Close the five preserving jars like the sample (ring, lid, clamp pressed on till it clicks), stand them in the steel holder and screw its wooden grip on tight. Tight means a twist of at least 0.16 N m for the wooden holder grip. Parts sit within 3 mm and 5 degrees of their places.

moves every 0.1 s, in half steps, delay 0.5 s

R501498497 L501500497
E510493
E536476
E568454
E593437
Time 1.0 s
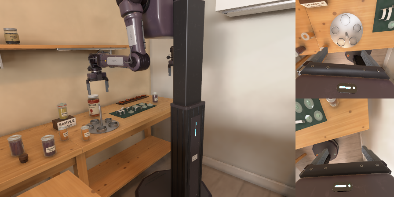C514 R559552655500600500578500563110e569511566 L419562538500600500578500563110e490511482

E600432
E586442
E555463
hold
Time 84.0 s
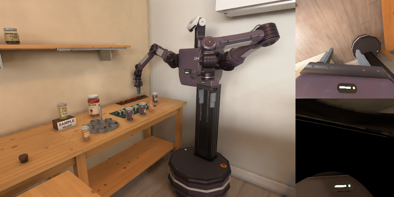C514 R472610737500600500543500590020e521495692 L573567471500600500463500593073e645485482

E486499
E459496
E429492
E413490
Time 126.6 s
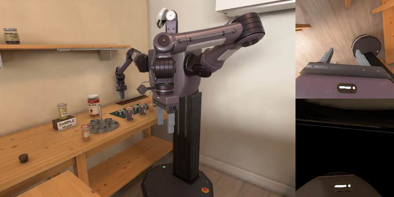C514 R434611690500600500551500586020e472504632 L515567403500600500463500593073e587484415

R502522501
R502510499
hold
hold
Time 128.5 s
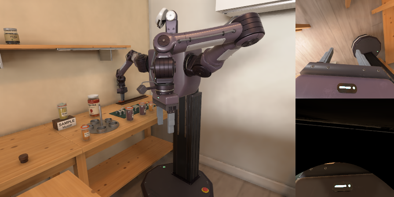C514 R434614690500600500551500586007e473505632 L515567404501600500463500593073e587484415

R500468377498462501500
R500468377498462501500
R500470377498462499500
R499470375499462498500
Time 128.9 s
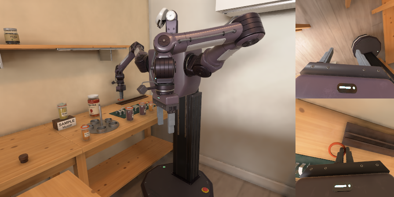C514 R434606668500600501528499596007e482489630 L515567403500600500463500593073e587484415

R499468375500462500500
R501468379498462501500
R501468379498462501500
R501468379498462501500e496494493
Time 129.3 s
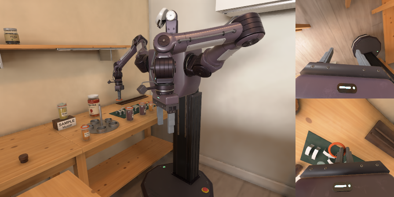C514 R434599641500600500500500600007e488478625 L515567403500600500463500593073e587484415

R499470375498462499500e487508504
R498470377499462498500e471514507
R499470379500462500500e455512503
R498470377498462501500
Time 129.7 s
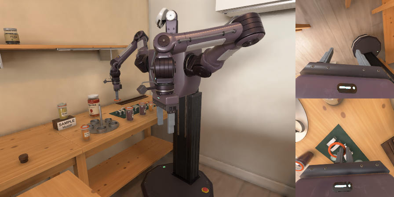C514 R433592613500600501471499596007e490472621 L515567403500600500463500593073e587484415

R500468377498462499500
R501468379499464498500
R499470381500464500500
R499474394498468501500
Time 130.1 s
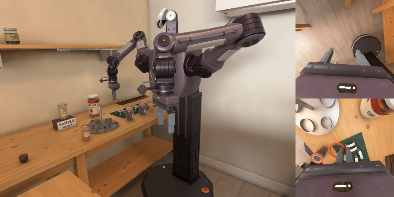C514 R433586586500600501444499583007e484474621 L515567403500600500463500593073e587485415

R500478410498472501500
R500478418498474501500e418526456
R498478423500476500500e438486440
R498480425500478500500e465444425
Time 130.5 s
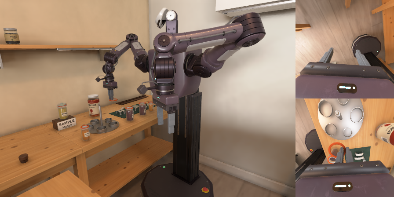C514 R433579559500600501423500564007e465480619 L515567403500600500463500593073e587484415

R500480425498478501500e478438421
R500476416498474501500e475452418
R500472404498470501500e475456405
R501476406498470501500e482462407
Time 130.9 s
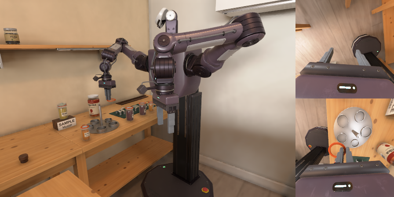C514 R432574541500600501412500547007e448483610 L515567403500600500463500593073e587484415

R501480422498474501500e482482428
R500486452498484499500e483500457
R501492483e490504482
R500496500
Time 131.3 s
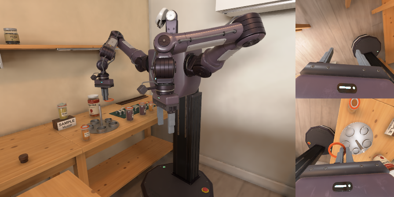C514 R432570522500600501404499530007e443472591 L515567403500600500463500593073e587485415

hold
hold
hold
hold
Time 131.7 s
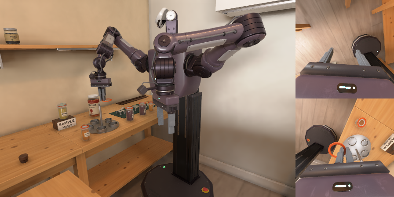C514 R432567510500600500401500517007e440470581 L515567403500600500463500593073e587485415

R499500504
hold
hold
hold
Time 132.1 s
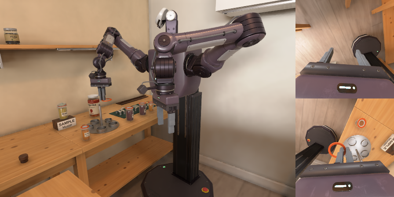C514 R432567510500600500402500517007e440470581 L515567403500600500463500593073e587485415

B499500499
B492502492
B480504480
R506496505 B467507466
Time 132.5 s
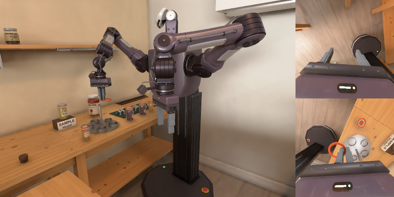C514 R432567511500600500402500517007e440470581 L515567403500600500463500593073e587485415

B456510455
B448513447
B443514441
B440515438
B440515438
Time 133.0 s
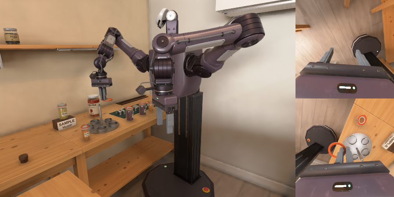C514 R435567518501600501402501521007e450470592 L514568407501600500467500594073e588485417

B444514441
B451512448
B459510457
B470507469
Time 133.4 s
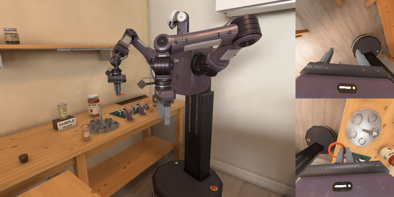C514 R456567549500600500407500537007e484470620 L516567426500600500483500599073e589485423

B483504482
hold
hold
hold
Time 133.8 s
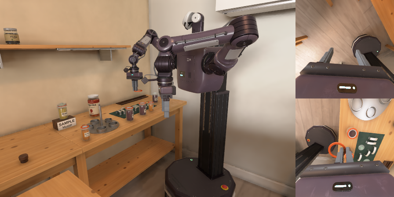C514 R482567575500600500415500553007e518470639 L520567445500600500500500600073e590484429

hold
hold
hold
hold
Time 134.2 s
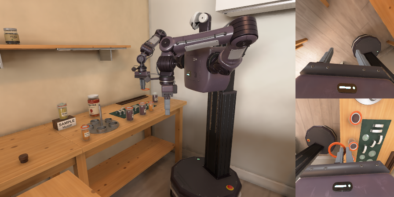C514 R489567581500600500417500557007e525470642 L521567449500600500505500600073e590484430

hold
hold
hold
R507504526
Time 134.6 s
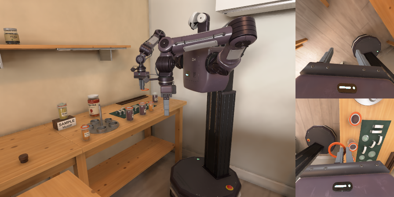C514 R489567581500600500417500556007e525470642 L521567449500600500505500600073e591485430

R512510553
R516516579
R519520598
R519520598
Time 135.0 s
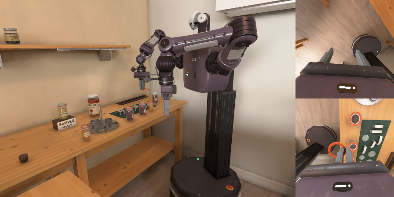C514 R489567581500600500417500556007e525470642 L520567449500600500504500600073e591485430

R520520592
R520520589e560526541
R520518589e568486517
R520516592e572470506
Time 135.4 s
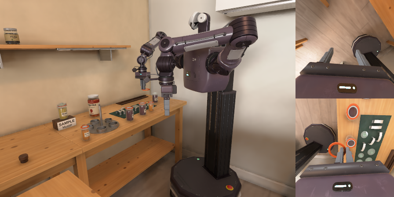C514 R491570594500600499417501556007e533478656 L521567449500600500505500600073e591485430

R522520601e571472502
R524524609e568474496
R524524615e559474491
R525526616
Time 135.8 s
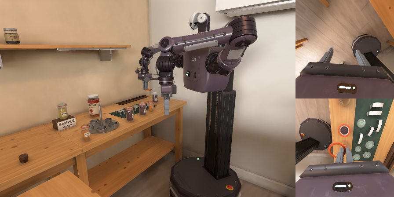C514 R495575614501600499417501556007e547484666 L520567449500600500505500600073e591485430

R524524615
R525524614
R524524615
R524524615
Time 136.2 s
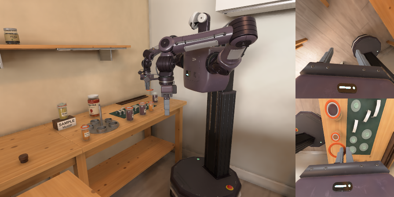C514 R499580636500600499417501556007e562478665 L521567449500600500504500600073e591485430

R523524608
R522522601
R519518585
R516512566
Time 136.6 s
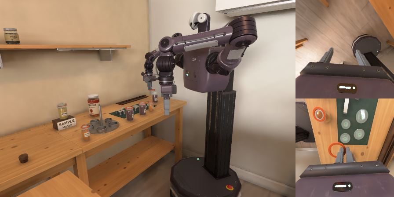C514 R504585662500600499417501556007e568475663 L521567449500600500504500600073e590485430

R509506537
R505500512501500502500
R503498500
hold
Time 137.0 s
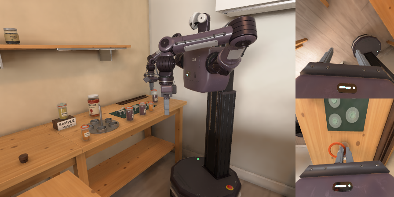C514 R508591686500600499417501556007e566477665 L520567449500600500505500600073e590485430

hold
hold
hold
hold
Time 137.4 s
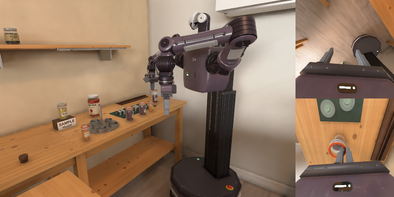C514 R509592693500600500417500556007e566478665 L520567449500600500505500600073e590485430

R503498497
R505496496
hold
R502498499
hold
R502500499
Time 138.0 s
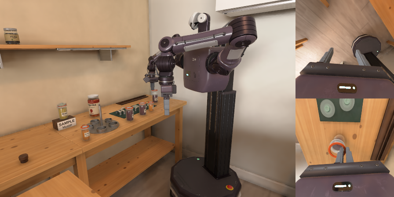C514 R509592692500600500417500556007e566478665 L520567449500600500505500600073e590485430

R505508496
R506518495
R505522496
R502520499
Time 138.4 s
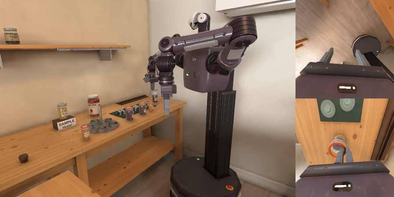C514 R509592692500600500417500556007e566478665 L521567449500600500504500600073e590485430

R502514499
R502508499
hold
hold
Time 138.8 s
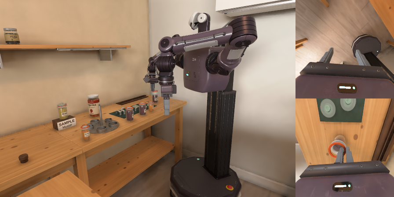C514 R510596692500600500417500556007e565479666 L521567449500600500504500600073e590485430

hold
R503500500500500500513
hold
hold
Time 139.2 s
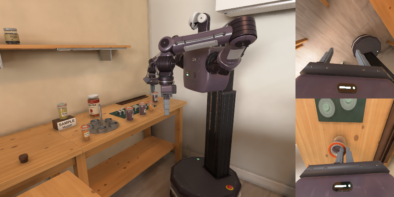C514 R510598692500600500417500556007e564480667 L521567449500600500504500600073e590485430

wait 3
R505494496
R505472496
R494460490500500500522
R472476468
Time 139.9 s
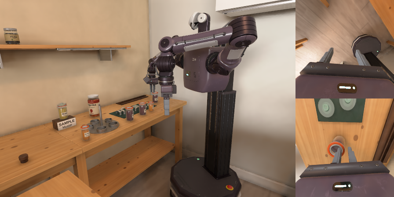C514 R509598692500600500417500556020e564480667 L520567449500600500504500600073e590485430

R452504449
R443524441
R444536440
R446540441
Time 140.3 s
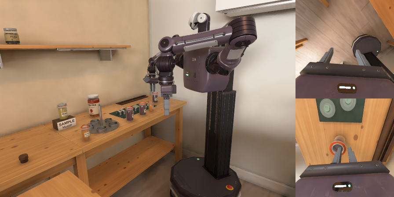C514 R509593691500600500417500557020e566478665 L521567449500600500505500600073e590485430

R447540443
R452540446
R456536450
R466528461
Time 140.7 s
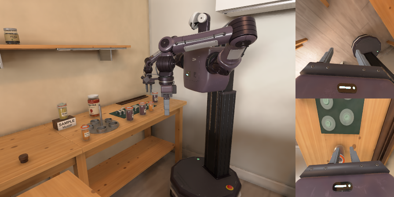C514 R497597679500600500417500556042e558484668 L520567449500600500504500600073e590485430

R476518473
R491508487
hold
hold
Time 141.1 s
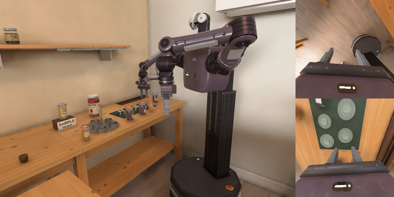C514 R486606667500600500417500556042e548495671 L520567449500600500505500600073e590485430

hold
hold
R500516500
R500534500
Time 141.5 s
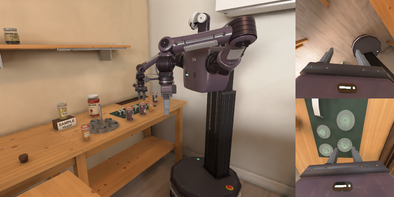C514 R483609664500600500418500557042e546500671 L520567449500600500505500600073e591485430

R503536500
R503528500
R503520500501500502500
R503512497
R502504499
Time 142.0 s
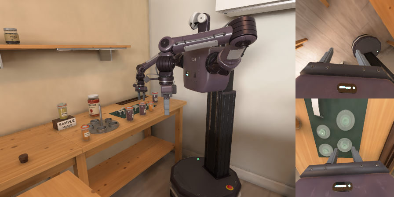C514 R483612664500600500417500556042e544502672 L521567449500600500504500600073e591485430

hold
R503498500
R503498500500500500470
hold
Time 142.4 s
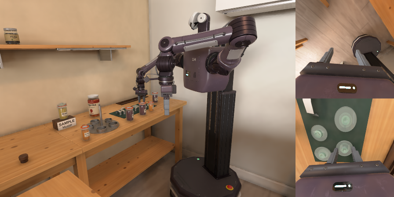C514 R483618664500600500417500556042e543505672 L520567449500600500504500600073e591485430

hold
hold
R503498497
hold
hold
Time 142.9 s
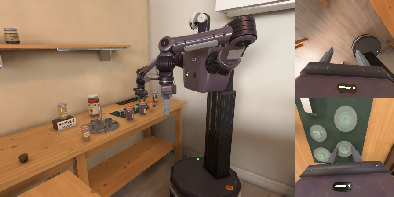C514 R483619664500600500417500556042e543505672 L520567449500600500504500600073e591485430

hold
R502474499
R506450500
R523434514
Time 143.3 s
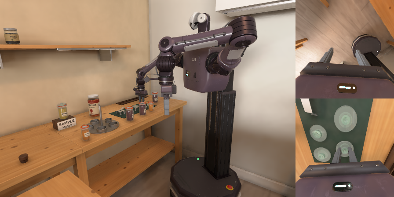C514 R483618664500600500417500556021e543505672 L520567449500600500504500600073e591485430

R543430531
R557428540
R565430547
R569432548
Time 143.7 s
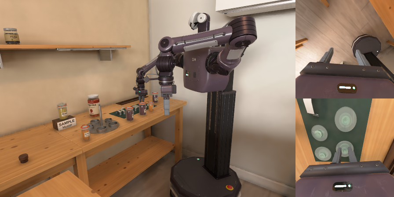C514 R483613664500600500417500556021e545501672 L520567449500600500505500600073e591485430

R569436548
R571450550
R571464550
R561476542
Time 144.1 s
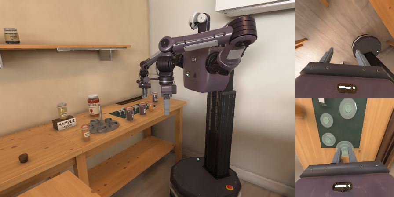C514 R494598672500600500417499556021e556485668 L521567449500600500504500600073e591485430

R546482531
R526490517
R508496506
hold
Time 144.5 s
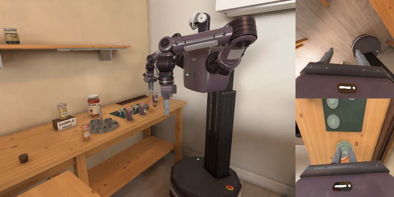C514 R509588684500600500417500556021e569475663 L521567449500600500504500600073e590485430

R502498499
hold
hold
R503512500
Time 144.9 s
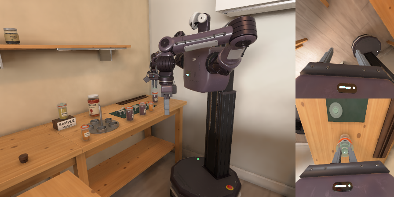C514 R515585688500600500417500556021e573472661 L521567449500600500504500600073e590485430

R501528502
R500534500
R502532499
R502528499
R502522499
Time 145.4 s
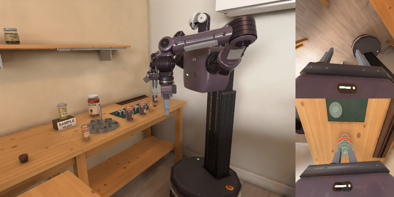C514 R515586688500600500417500556021e572473661 L521567449500600500505500600073e590485430

R504516499
R502510499
R502504499
hold
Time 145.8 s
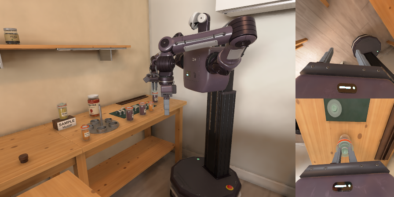C514 R515593688500600500417500556021e570477664 L520567449500600500505500600073e590485430

hold
R502502499500500500517
hold
hold
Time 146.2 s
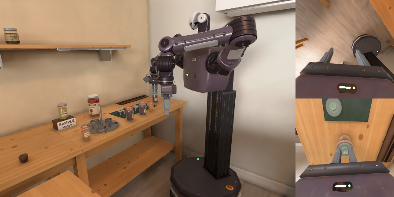C514 R515596688500600500417500556021e569478665 L521567449500600500504500600073e590485430

hold
R503498500
R503476500
R500456494501500502504
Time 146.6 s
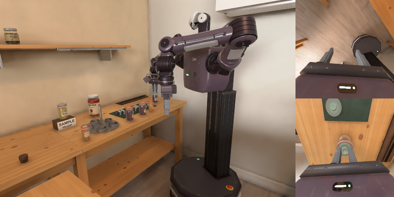C514 R515597688500600500417500556026e569478665 L521567449500600500504500600073e590485430

R491468468
R481498442
R473524430499500498500
R470536430
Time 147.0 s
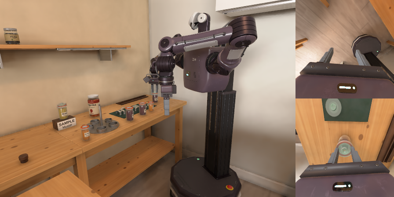C514 R515595688500600500417500556038e569477664 L520567449500600500504500600073e590485430

R472542432
R476544433
R477542438
R478540442
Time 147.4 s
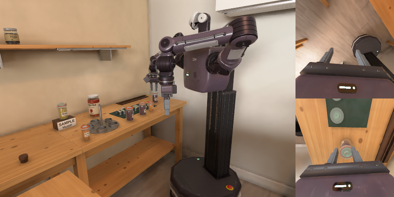C514 R511593678500600500417500556042e569477664 L521567449500600500504500600073e590485430

R483534451
R487524464
R494512481
R500502494
